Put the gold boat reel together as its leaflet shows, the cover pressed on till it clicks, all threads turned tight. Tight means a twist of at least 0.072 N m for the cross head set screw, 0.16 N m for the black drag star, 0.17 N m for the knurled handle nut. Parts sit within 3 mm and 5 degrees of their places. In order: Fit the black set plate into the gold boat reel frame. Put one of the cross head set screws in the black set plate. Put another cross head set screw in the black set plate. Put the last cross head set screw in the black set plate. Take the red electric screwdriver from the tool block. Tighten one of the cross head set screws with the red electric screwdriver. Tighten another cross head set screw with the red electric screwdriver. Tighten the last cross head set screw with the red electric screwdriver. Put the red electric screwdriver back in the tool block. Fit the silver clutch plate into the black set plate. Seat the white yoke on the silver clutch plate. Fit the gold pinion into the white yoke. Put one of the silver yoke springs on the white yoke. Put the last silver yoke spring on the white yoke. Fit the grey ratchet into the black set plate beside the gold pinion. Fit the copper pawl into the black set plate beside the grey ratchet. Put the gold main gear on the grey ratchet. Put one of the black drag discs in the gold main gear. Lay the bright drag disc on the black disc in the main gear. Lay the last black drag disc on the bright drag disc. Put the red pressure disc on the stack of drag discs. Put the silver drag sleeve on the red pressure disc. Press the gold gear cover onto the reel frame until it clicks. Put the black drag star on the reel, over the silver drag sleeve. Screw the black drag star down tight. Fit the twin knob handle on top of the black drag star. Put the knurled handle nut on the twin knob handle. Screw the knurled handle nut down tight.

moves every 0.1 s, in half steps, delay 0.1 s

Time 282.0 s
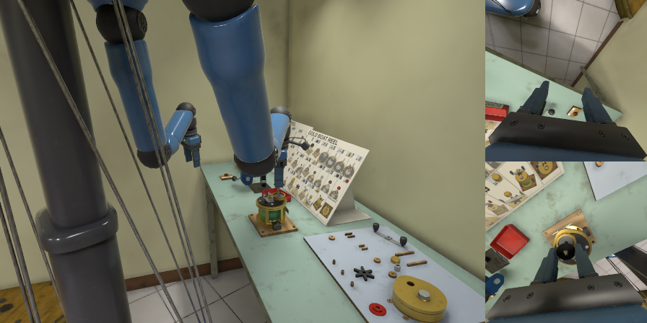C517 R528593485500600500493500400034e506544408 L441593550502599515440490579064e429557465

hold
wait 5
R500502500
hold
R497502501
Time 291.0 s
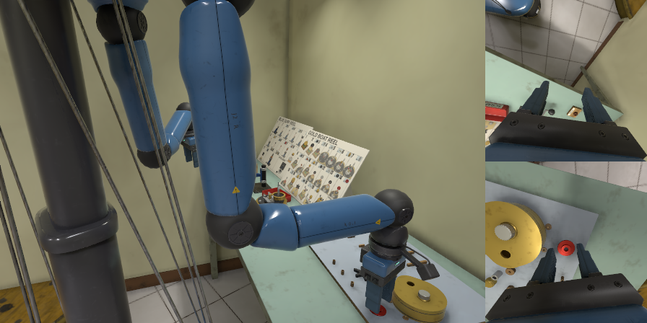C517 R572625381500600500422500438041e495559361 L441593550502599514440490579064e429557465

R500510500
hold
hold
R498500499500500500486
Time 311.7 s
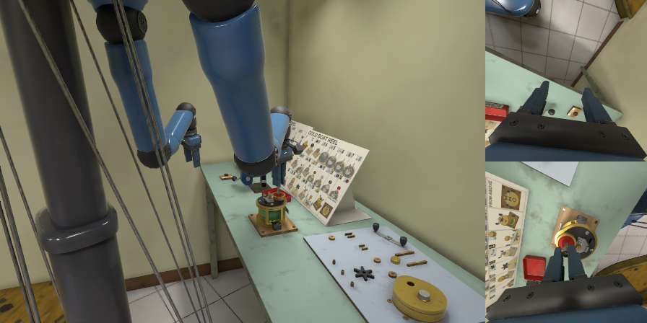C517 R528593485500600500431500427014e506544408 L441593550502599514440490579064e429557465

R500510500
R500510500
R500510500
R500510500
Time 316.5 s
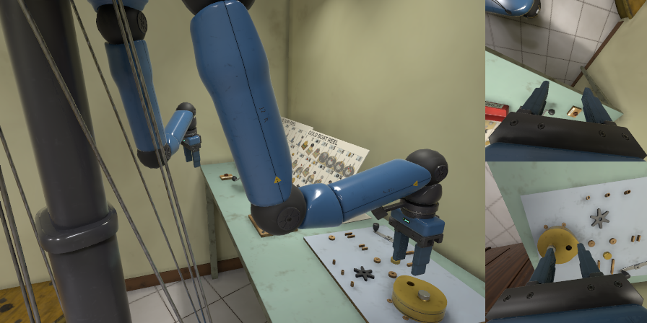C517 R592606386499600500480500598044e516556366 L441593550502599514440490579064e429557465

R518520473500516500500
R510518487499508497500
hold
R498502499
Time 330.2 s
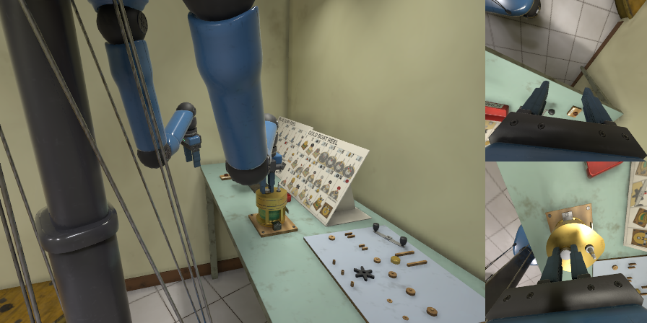C517 R517599482500600500596500528020e502548404 L441593550502599514440490579064e429557465

hold
hold
R500500500
hold
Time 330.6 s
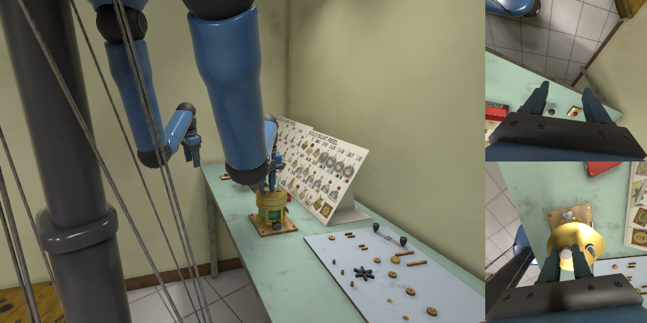C517 R517598481500600500596500528026e502548403 L441593550502599514440490579064e429557465

hold
R500482500
R500460500
R502452497500498500500
R506454494500496500540
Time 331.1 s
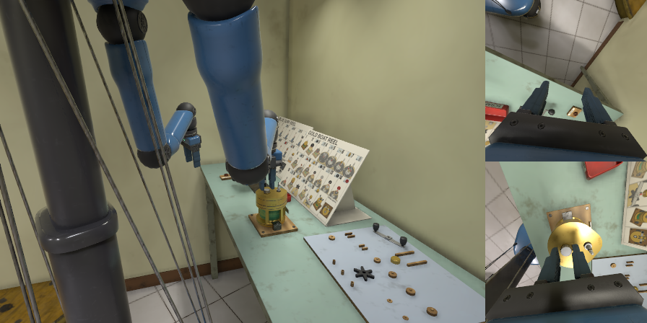C517 R517593482500600500596500528026e502547404 L441593550502599514440490579064e429557465

R515470483500488500540
R524490470500480500540
R535508456500472500540
R545514447500464500528
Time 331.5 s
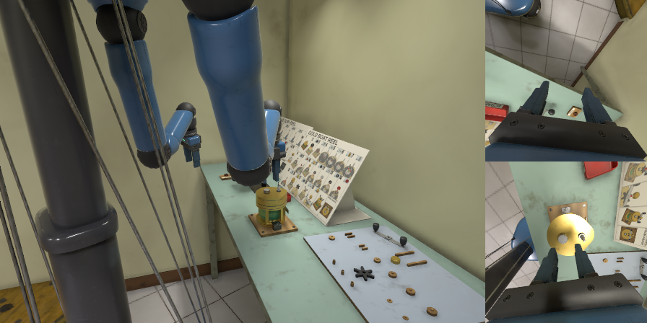C517 R520588478500600500593500536041e503548402 L441593550502599514440490579064e429557465

R551522437498458499500
R555528430498454499500
R559530428500452500500
R560530426500452500500
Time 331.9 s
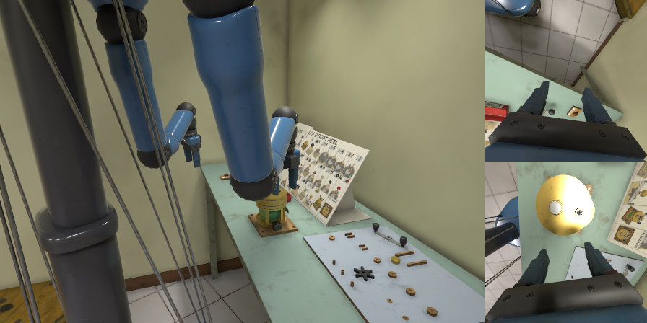C517 R531592464500600500577500564069e504553391 L441593550502599514440490579064e429557465

R559532428498452499500
R559532428498452499500
R559532428500452500500
R559532428500452500500
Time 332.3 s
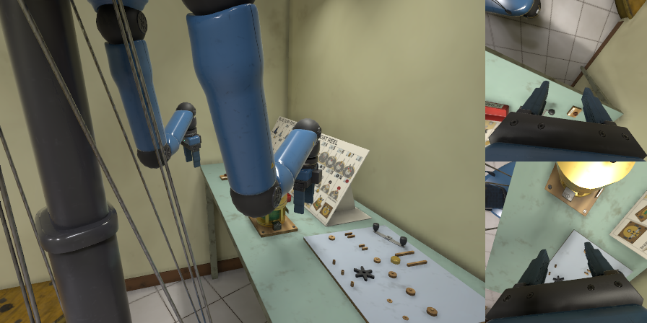C517 R545599448500600500549500587069e505556380 L441593550502599514440490579064e429557465

R559532428498452499500
R559532428498452499500
R560530429499452497500
R559530428499452497500
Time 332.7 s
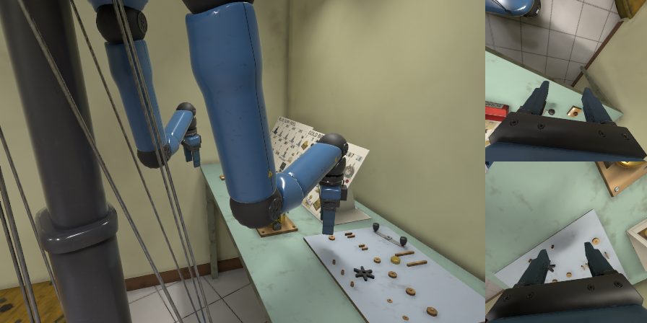C517 R558607432499600500513500599069e505557373 L441593550502599514440490579064e429557465

R554528432500456500500
R550526439500460500500
R544524449498466499500
R535522460498472499500
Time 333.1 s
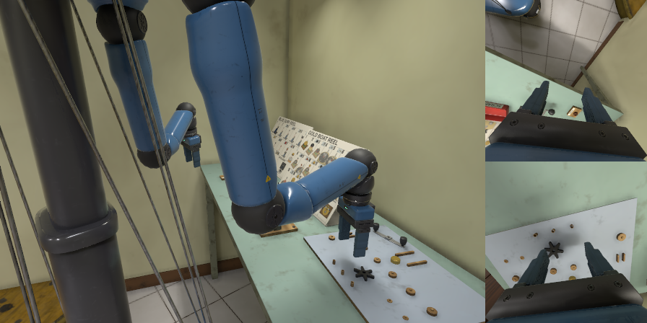C517 R570613417499600501479499598069e506558370 L441593550502599514440490579064e429557465

R522520474499480497500
R511522485499490497500
R503516495
R500504500500500500500
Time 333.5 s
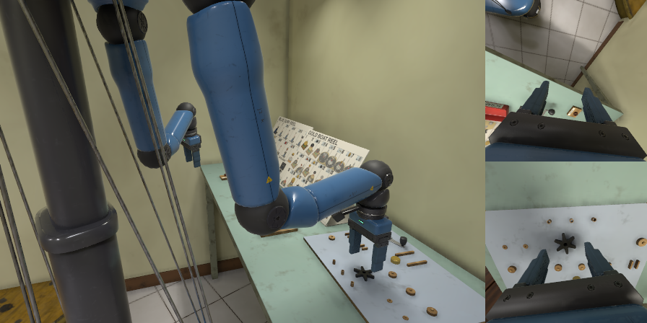C517 R576618410500600500464500593069e507557369 L441593550502599514440490579064e429557465

hold
hold
R500500500
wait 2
R500510500500500500486
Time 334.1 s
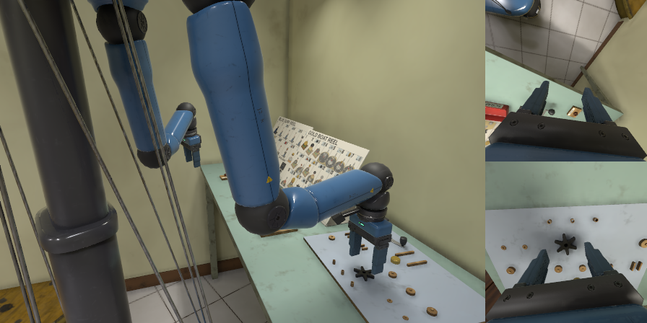C517 R576619410500600500464500593069e507557369 L441593550502599514440490579064e429557465

R501522498
R501528498
R498528499
R498524499
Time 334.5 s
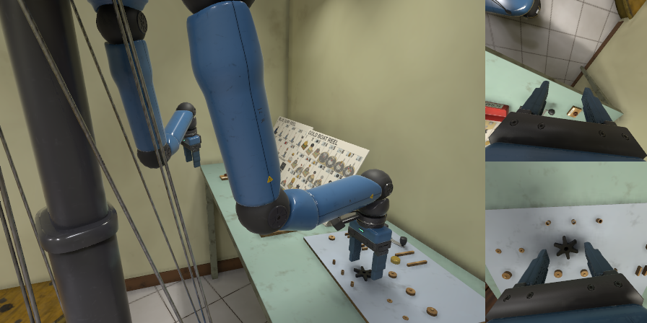C517 R576625410500600500464500593055e508557369 L441593550502599514440490579064e429557465

R500520500
R500510500
hold
hold
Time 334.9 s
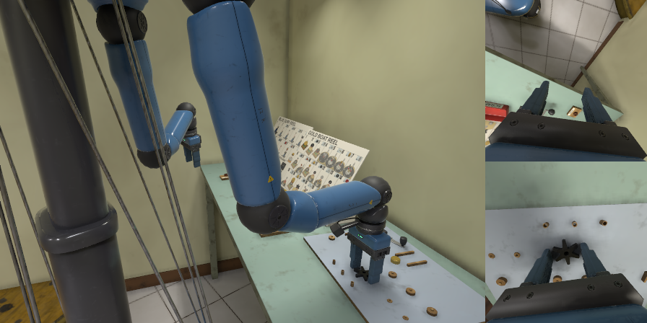C517 R576628410500600500464500593055e508557369 L441593550502599514440490579064e429557465

R500500500500500500486
hold
hold
hold
hold
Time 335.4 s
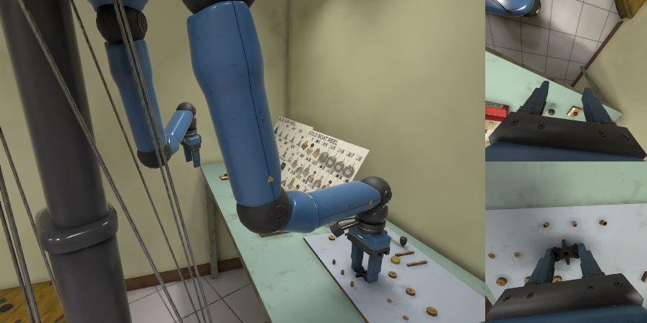C517 R576628410500600500464500593046e508557369 L441593550502599514440490579064e429557465

hold
R499478502500498500500
R497460505500492500500
R487460518500478500500
R477466531500464500500
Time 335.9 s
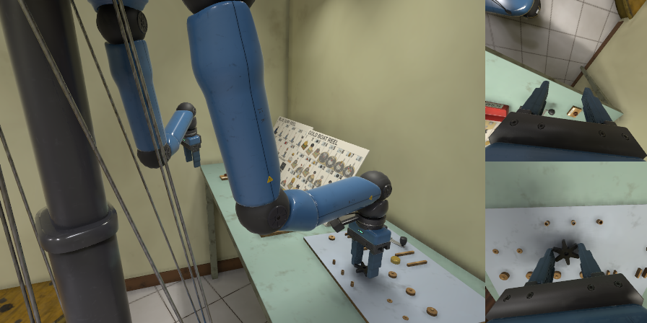C517 R575622411500600500460500591046e507557369 L441593550502599514440490579064e429557465

R473470542500452500500
R469472549500444500500
R466472554499440502500
R465472556499438502500
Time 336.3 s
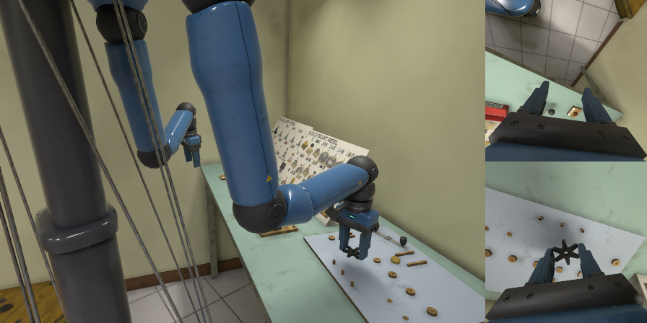C517 R570616419501600500432501573046e506557370 L441593550502599514440490579064e429557465

R465472556502436501500
R463472555502436501500
R463470555500436500500
R463470555500436500500
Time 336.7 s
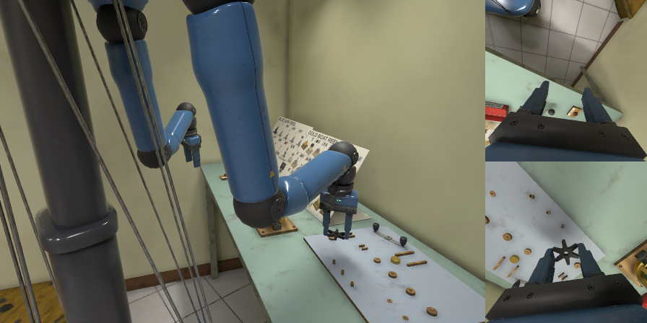C517 R562610432500600500405500532046e506557374 L441593550502599514440490579064e429557465

R465472556499436502500
R465472556499436502500
R465472556502436501500
R465472556502436501500
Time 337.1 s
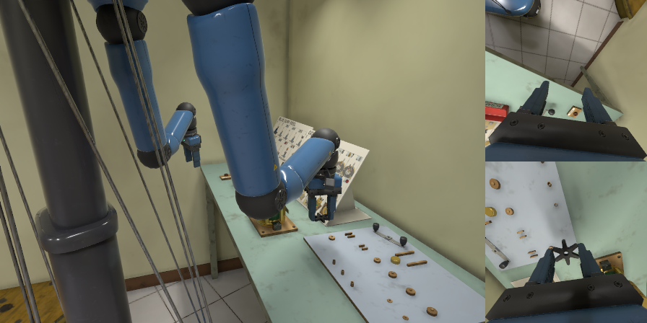C517 R554603444500600499402500482046e507556380 L441593550502599514440490579064e429557465

R463470555500438500500
R463470555500438500500
R463472555500436500500
R463470555500436500500
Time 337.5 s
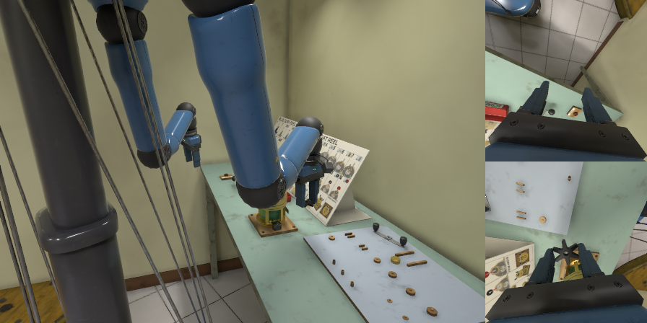C517 R545597457500600500422500438046e508553388 L441593550502599514440490579064e429557465

R465470556502436501500
R465472556502436501500
R464476553500438500500
R466478550500442500500
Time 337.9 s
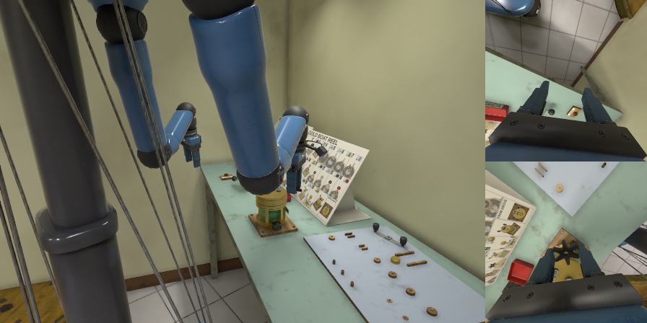C517 R537591470500600500462500408046e508550397 L441593550502599514440490579064e429557465

R471484546500448500500
R475488539500454500500
R479494532502462501500
R483500525502470501500
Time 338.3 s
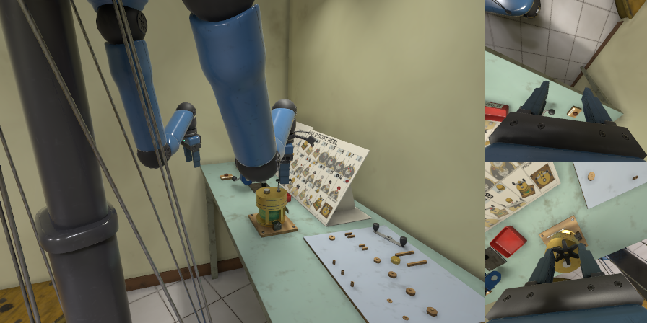C517 R530587481500600500506500400046e507545407 L441593550502599514440490579064e429557465

R489506519500480500500
R494514510500488500500
R497510505
hold
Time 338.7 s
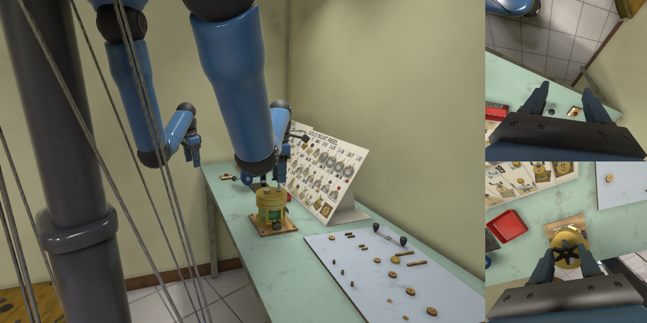C517 R528589484500600500520500402046e507544409 L441593550502599514440490579064e429557465

hold
hold
hold
R500502500
R500504500
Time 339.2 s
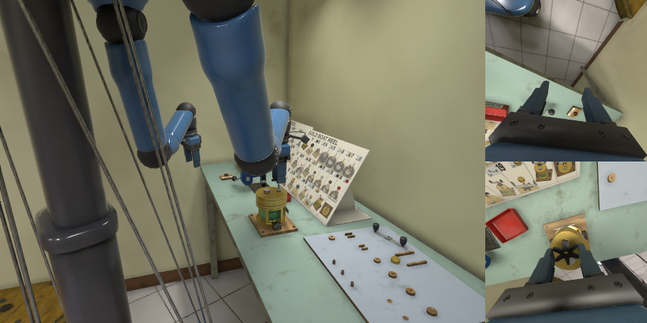C517 R528589485500600500520500402046e506544409 L441593550502599514440490579064e429557465

R500506500
R498508499
R498508499
R500508500
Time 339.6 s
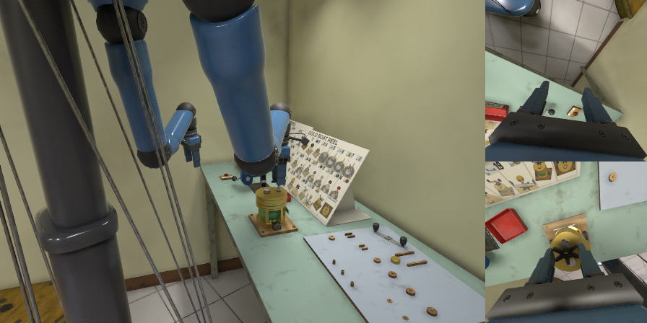C517 R528591485500600500520500402046e506544408 L441593550502599514440490579064e429557465

R500508500
R500508500
R500510500
R501510498
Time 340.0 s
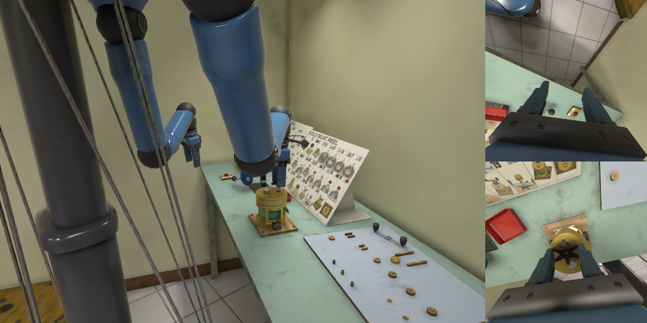C517 R528593485500600500520500402046e506544408 L441593550502599514440490579064e429557465

R500500500
hold
hold
R500498500
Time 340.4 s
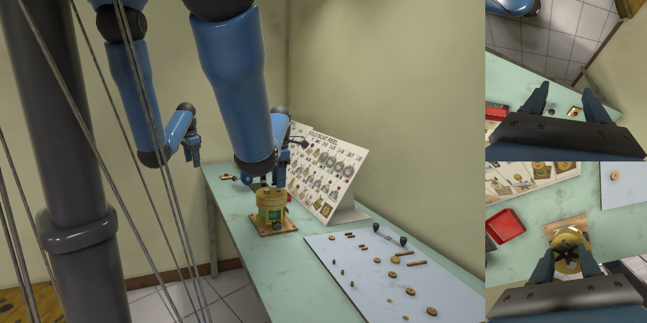C517 R528593485500600500520500402046e506544408 L441593550502599514440490579064e429557465

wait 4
R500502500
hold
hold
R498502499
hold
hold
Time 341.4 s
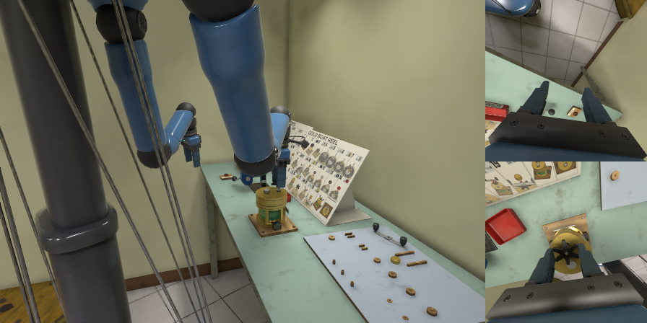C517 R528593485500600500520500402046e506544408 L441593550502599514440490579064e429557465

R499502497
R501500498
hold
R502500501
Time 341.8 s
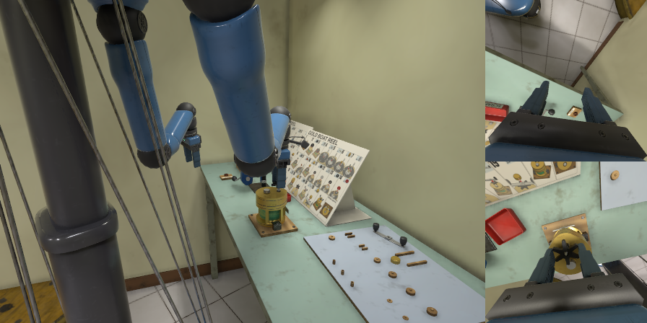C517 R528593484500600500520500402046e506544408 L441593550502599514440490579064e429557465

R501500503
hold
R498498503
hold
R497498501
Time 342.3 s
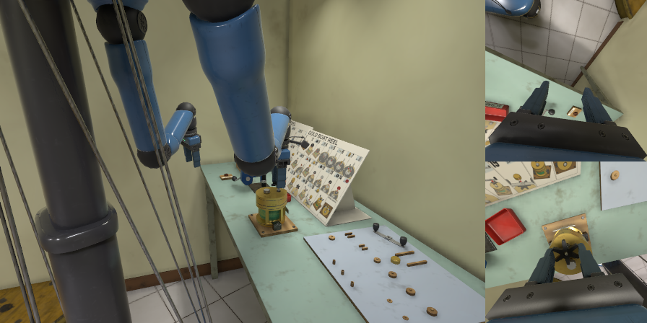C517 R528593485500600500520500402046e506544408 L441593550502599514440490579064e429557465

hold
R498500499
R499500497
hold
R501502498
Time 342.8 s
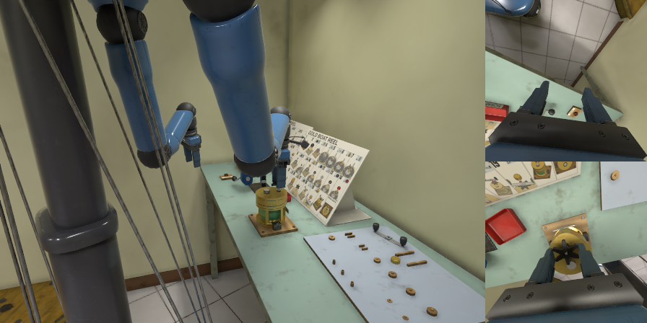C517 R528593485500600500520500402046e506544408 L441593550502599514440490579064e429557465

R500506500
R499508502
R499508502
R500508500
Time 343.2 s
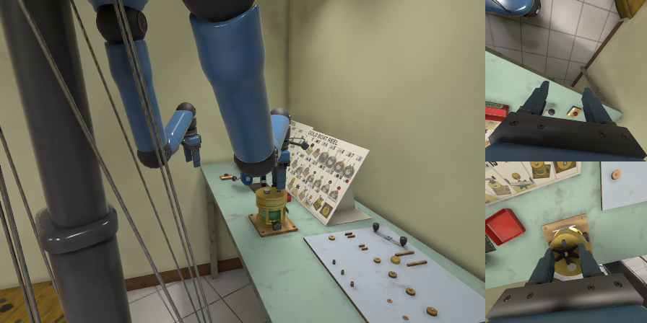C517 R528595485500600500520500402046e506544408 L441593550502599514440490579064e429557465

R500508500
R500506500
hold
hold
R499502502500544500500
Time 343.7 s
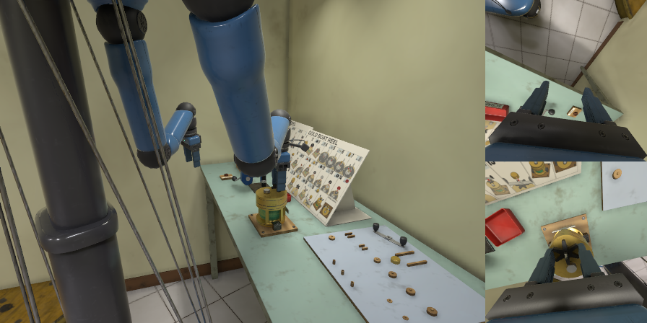C517 R528596484500600500520500402046e506544408 L441593550502599515440490579064e429557465

R499502502500590500500
R499502502500606500500
R500502500500608500500
R500502500500608500500
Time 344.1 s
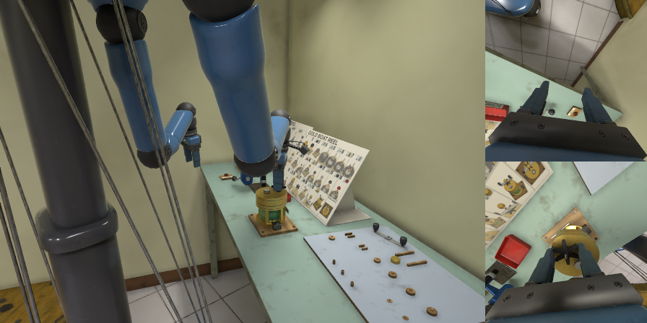C517 R528596485500600500466500406046e506544408 L441593550502599514440490579064e429557465

R500502500500608500500
R499500502500606500500
R499500502500606500500
R499500502500606500500
